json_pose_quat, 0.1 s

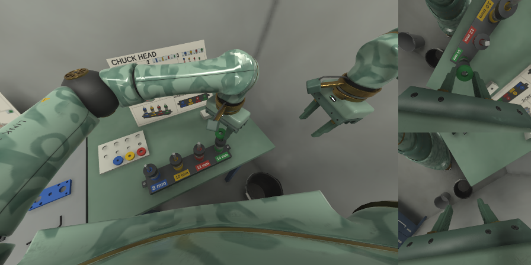R 321 -378 216, 0 0 -100, 100 -1 0, 58. L 352 -111 176, 0 0 -100, 78 62 0, 37. Base. Camera 122 -8 542, 54 -7 -84, -12 -99 0
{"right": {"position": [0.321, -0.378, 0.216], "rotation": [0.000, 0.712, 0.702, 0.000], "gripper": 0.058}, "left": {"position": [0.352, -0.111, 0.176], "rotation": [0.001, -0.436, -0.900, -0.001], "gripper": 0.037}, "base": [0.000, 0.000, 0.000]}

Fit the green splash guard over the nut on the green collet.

{"right": {"position": [0.321, -0.378, 0.215], "rotation": [-0.001, 0.712, 0.703, 0.000]}, "left": {"position": [0.361, -0.120, 0.168], "rotation": [-0.001, -0.436, -0.900, 0.000], "gripper": 0.027}}
